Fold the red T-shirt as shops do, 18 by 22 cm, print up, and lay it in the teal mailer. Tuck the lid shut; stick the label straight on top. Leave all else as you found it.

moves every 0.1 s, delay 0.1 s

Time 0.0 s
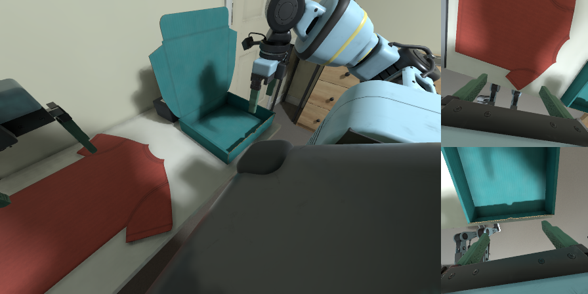C549 R532567353499600500558500581110e602540337 L432556282501600500558500581110e410514208 E446549

hold
E509500
E532500
E565500
E598500
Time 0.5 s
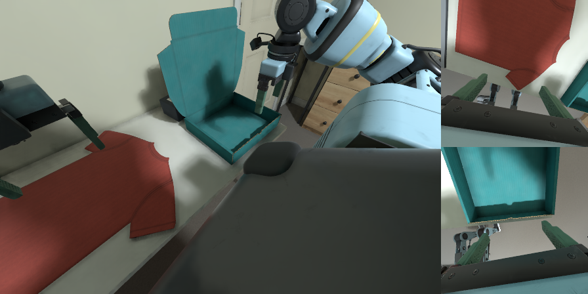C549 R540567351499600500564500577110e609540329 L436556286501600500564500577110e408514215 E450549

E623500
E634499
E630499
E612500
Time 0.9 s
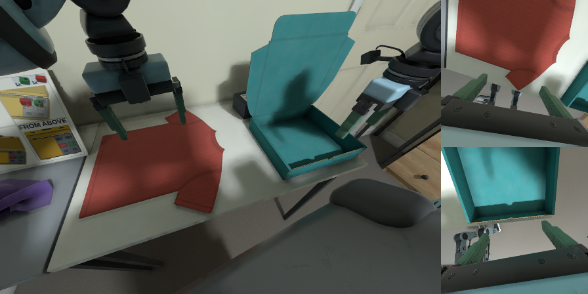C549 R595567315499600501594500535110e645540263 L472556311501600499593500536110e413514262 E480549

E581500
hold
hold
hold
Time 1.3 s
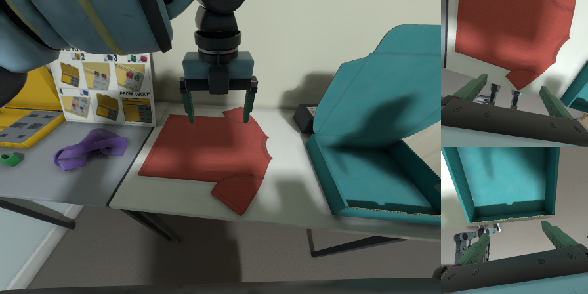C549 R618567279500600501600500502110e647540213 L501556316500600499600500502110e429514290 E499549

hold
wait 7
R500500499
R500501499500500501500
R500501499
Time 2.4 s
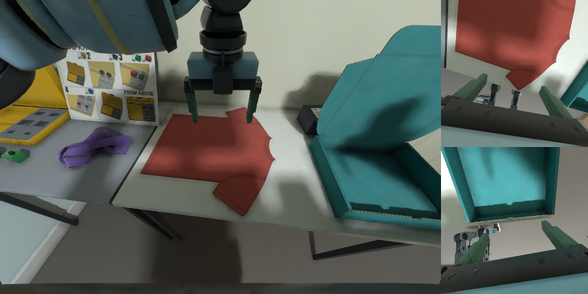C549 R618567277500600501600500501110e647540211 L502556316500600499600500501110e430514290 E500549

R500501499500500501500
hold
R500501499501500501500e501504499
R499501498501500502500e501506498
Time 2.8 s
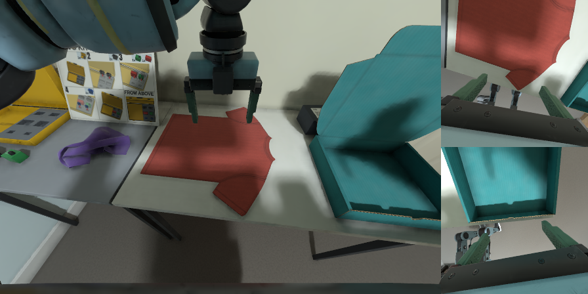C549 R618567277498600501600502501110e647540210 L502556316500600499600500501110e430514290 E500549

R499501498500499502500e501505498
R499502499500499502500e501503498
R499503499e501503498
R499502499501499502500e501504497
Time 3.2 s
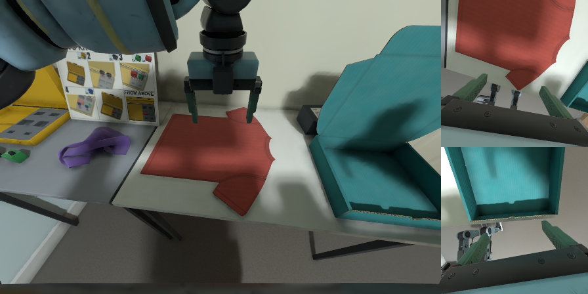C549 R618568276495600502600505502110e647542209 L502556316500600499600500501110e430514290 E500549

R498502499501499503500e501505498
R498503499500499503500e500507498 Le500500500
R498503499500499503500e499508497
R497503499501499503500e499507497
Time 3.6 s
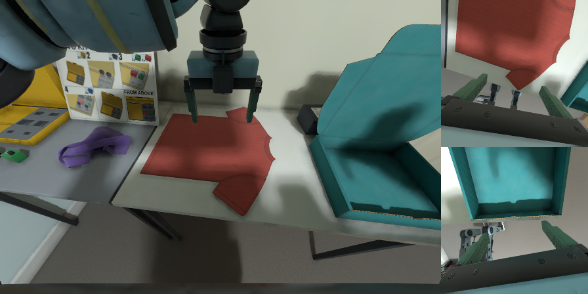C549 R617569276491600502600509503110e647544208 L502556316501600499600499501110e430514290 E500549

R496504499501499503500e499507498
R495504500501499504500e499509499
R495504500501498504500e499510500
R494504501501498504500e499510501
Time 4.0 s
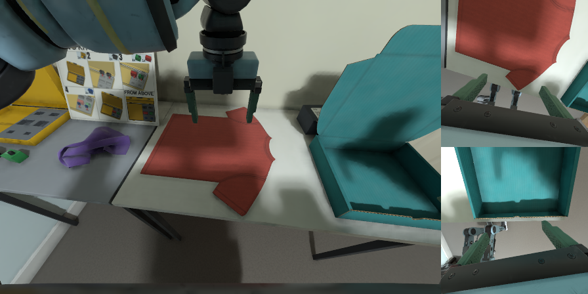C549 R615571276486599504599514505110e647548207 L502556316500600499600500501110e430514290 E500549

R493504501501498504500e499509502
R492504502501497505500e499510502
R491504502501496505500e499510503
R491504503502496505500e499511502
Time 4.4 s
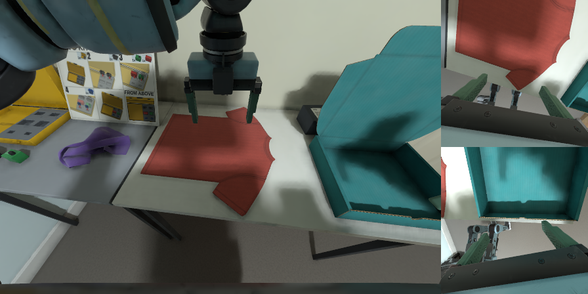C549 R612573276479598504597520510110e647552208 L502557316500600499600500501110e430514290 E500549

R490504503502496505500e498512505
R488503503502496505500e498512506
R487503504502496505500e498511507
R486504505502495505500e498512508
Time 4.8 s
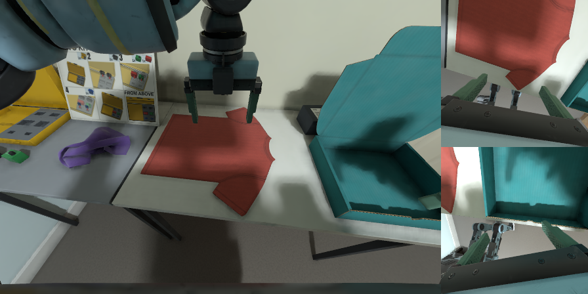C549 R607574278472596506595527516110e646557210 L502557316500600499600500501110e430514290 E500549

R486502506502494505500e498511510
R485502506502494505500e498509510
R483501506502494505500e497510513
R482500506502493505500e497511514
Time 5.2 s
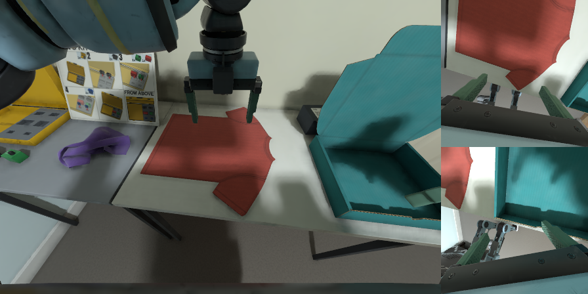C549 R601575280465593505591533525110e645561214 L502556316500600499600500501110e430514290 E500549

R482500506502492504500e497509515
R482499507503492504500e497508514
R480498507503492504500e496507517
R480497506502492504500e496507518
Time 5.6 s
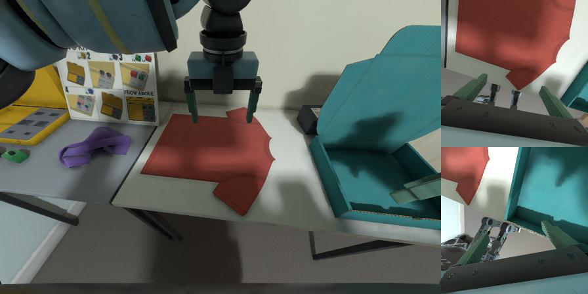C549 R593575283458591504585537537110e644565220 L502556316500600499600500501110e430514290 E500549

R480496506502491503500e496505519
R480495506503491502500e496503519
R479495506503491502500e496502519
R479495505503490502500
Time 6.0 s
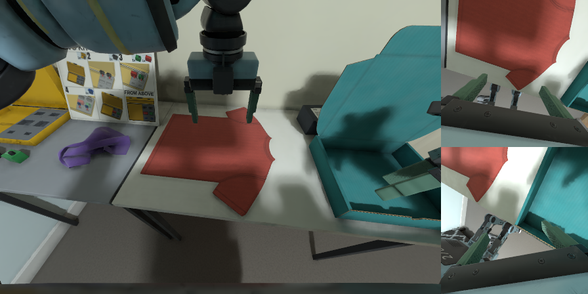C549 R584573285455589501578539549110e642567228 L502556316500600499600500501110e430514290 E500549

R480494505503490501500
R480493504503490501500e496497519
R481493503503491500500e496493519
R482493503503491499500e496492519
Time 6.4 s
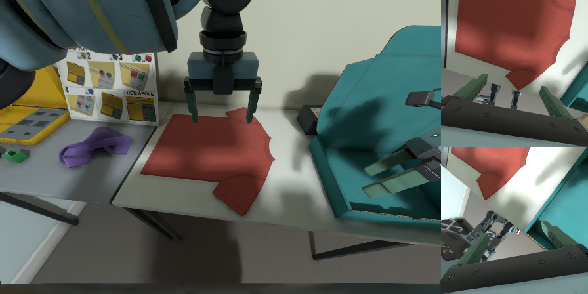C549 R575570287454589498569537562110e640566237 L502557316500600499600500501110e430514290 E500549

R482493502502491499500e495491520
R483493501502491499500e496489517
R484493501503491498500e496487517
R485493501503491497500e495486518
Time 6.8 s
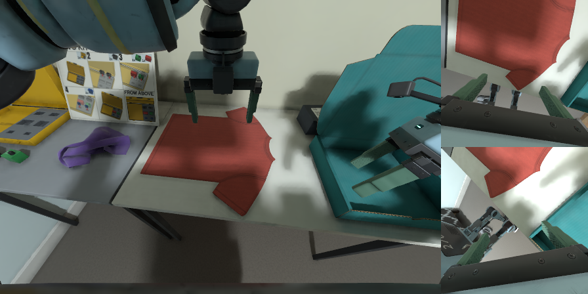C549 R568567288456590495560533572110e638562246 L502556316500600499600500501110e430514290 E500549

R486493500503491497500e495486516
R487493499503492497500e495484514
R489494499502493496500e496483513
R490494499502493496500e495483513
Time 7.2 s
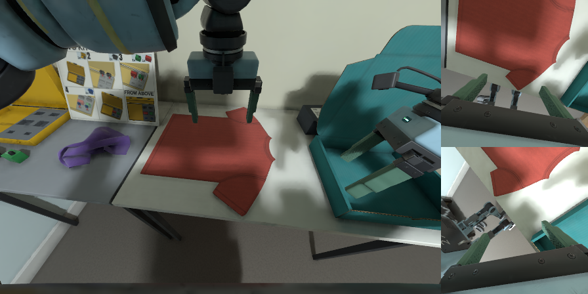C549 R562564287462592494552527581110e636556253 L502556316500600499600500501110e430514290 E500549

R491494500502493495500e496483512
R492495499502494495500e496482510
R493495499502495495500e496480508
R494495498502495495500e497483507
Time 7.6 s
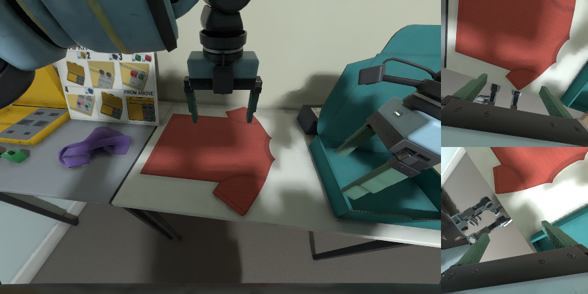C549 R558562287470595493546521586110e634548258 L502556316500600499600500501110e430514290 E500549

R496495499502495495500e497483506
R497496499502496495500e496482505
R497495499502496495500e497482504
R498496499502496495500e497482503
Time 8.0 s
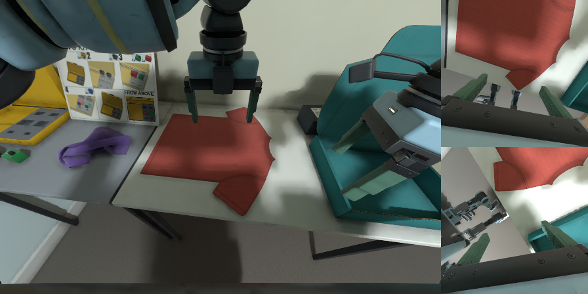C549 R556560287478597494541515590110e632541261 L502556316500600499600500501110e430514290 E500549

R499497499502497495500e497482502
R500496499502498495500e497483501 Le501499500
R501497499501498495500e497485501
R501497499501498495500e497486501
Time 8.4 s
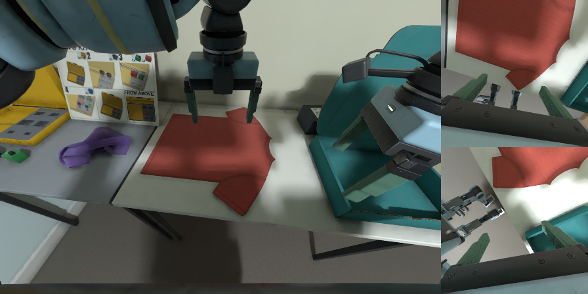C549 R556558286486599496538509592110e631533262 L502556316500600499600500501110e430514290 E500549

R501497500501499496500e497486500
R501497500501499496500e497487500
R502497499501499496500e498488499
R502498499501499496500e498487498
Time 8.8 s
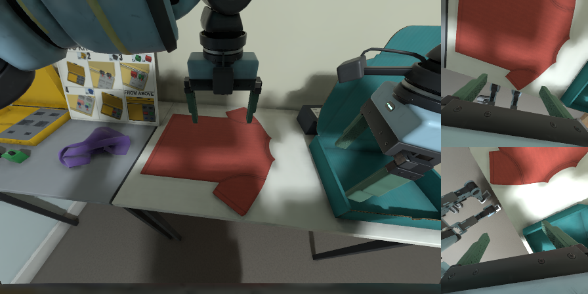C549 R556557286492600498537505593110e630527262 L502557316500600499600500501110e430514290 E500549

R502498500501499497500
R502498500501499497500e499491498
R502498500501500498500e499491497
R501498500501500498500e498493499
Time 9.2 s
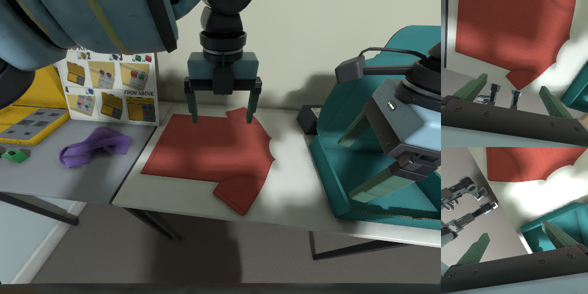C549 R557557286497600499536502593110e629522261 L502557316500600499600500501110e429514290 E500549

R501499500e499495499
R501499500501500499500e498495499
R501499500500500499500e499496499
R501500499500500499500
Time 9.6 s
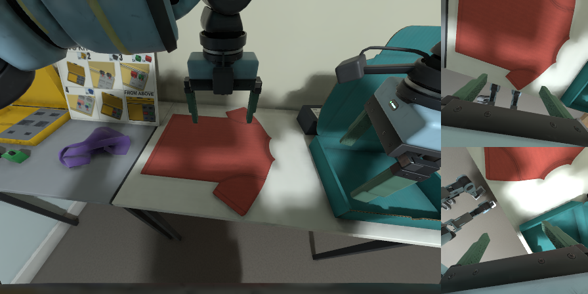C549 R558556286499600500536500593110e629520261 L502557316500600499600500501110e430514290 E500549

hold
hold
L499501500500501500500
R499501501 L498501500500502500500
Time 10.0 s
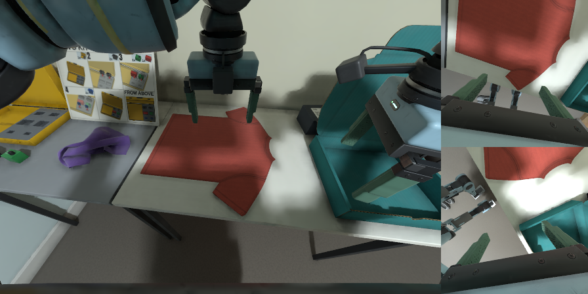C549 R558556285500600500536500593110e628519260 L502556316500600499600500501110e430514290 E500549

R497503501500499500500 L496502500500504500500
R496504500500498500496 L495504500500506500495
R494505500500498500500 L492506500500508500500
R493506500500498500493 L490507500500510500493
